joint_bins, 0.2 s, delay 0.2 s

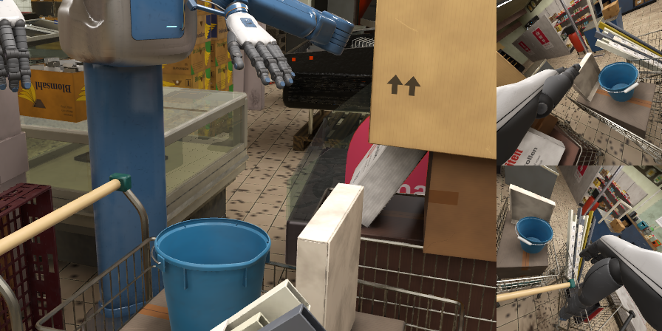R joints -11 147 -28 124 71 1 67, 581 -540 1359, 0 0 -100, 100 0 0, 136, tips 21 -15 175, 30 148 177, 6 149 178, -18 150 173, -40 147 146. L joints 64 30 -68 124 35 -97 77, 655 -3 1293, 6 -9 -99, -100 4 -6, 42, tips 79 -147 106, 38 -204 137, 6 -218 144, -25 -206 138, -56 -170 127. Torso joints 672. Camera 1947 -837 1569, -80 53 -30, 55 84 1

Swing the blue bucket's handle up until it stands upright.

128 127 128 128 128 127 127 255 128 128 128 128 128 128 128 128 128 128 128 128 128 128 128 121 115 118 122 109 134 135 79 128 128 128 128 128 128 128 128 128 128 128 128 128 128 128 129
